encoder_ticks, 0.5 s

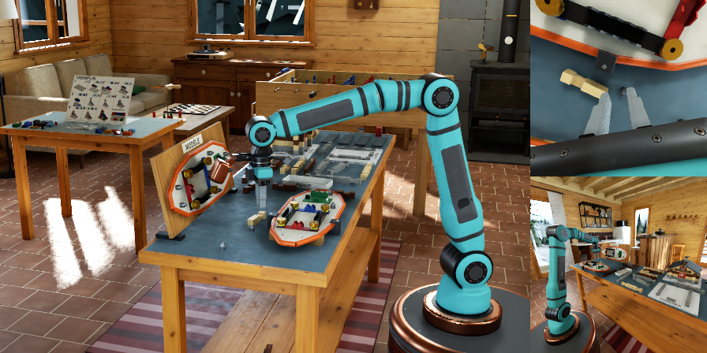R joints -2 10 95 0 75 -7, 756 22 91, 0 0 -100, -15 99 0, 24. Base. Camera 965 1904 735, -11 -95 -28, -99 12 0
2027,2166,3125,2045,2901,1971,24,0,0,2048

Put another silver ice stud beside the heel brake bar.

2022,2204,3114,2050,2872,1874,24,0,0,2048
